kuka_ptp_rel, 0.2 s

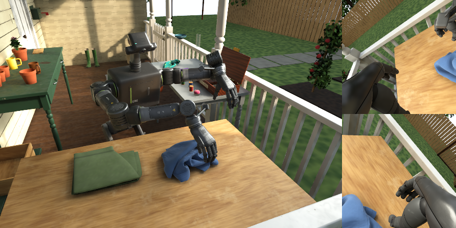R joints 101 7 -78 61 59 -75 47, 679 18 123, 0 0 -100, 99 14 0, 45, tips 15 18 124, 21 76 125, 4 80 125, -12 78 122, -27 80 110. L joints 107 54 -62 106 74 -97 47, 527 257 249, 0 0 -100, -100 0 0, 96, tips 15 12 123, 21 -106 124, 4 -106 125, -13 -107 122, -28 -104 102. Torso joints 181. Base. Camera 1219 -529 756, -72 49 -50, 56 83 0

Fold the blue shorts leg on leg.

R: PTP_REL {A1 -2.19, A2 -1.46, A3 -0.81, A4 -0.80, A5 -1.96, A6 1.66, A7 1.35}
R: GRIP(37.9)
R: SET_thumb({thumb_x -0.2, thumb_y 2.0, thumb_z -0.4})
R: SET_index({index_x 0.0, index_y -2.5, index_z -0.5})
R: SET_middle({middle_x 0.0, middle_y -2.9, middle_z -0.6})
R: SET_ring({ring_x 0.0, ring_y -2.8, ring_z 0.0})
R: SET_little({little_x 0.0, little_y -2.7, little_z 0.0})
